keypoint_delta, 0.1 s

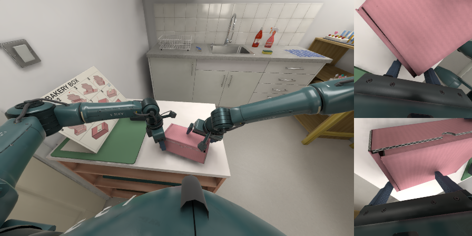R 110 447 347, -14 91 39, -94 -25 23, 110. L -71 480 331, 14 99 -6, 29 -10 -95, 53. Base. Head 6 43. Camera 533, 0 69 73, 100 0 0

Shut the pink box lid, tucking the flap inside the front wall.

R509493523479510471491505475 L511486520488492478490504467 B500500500
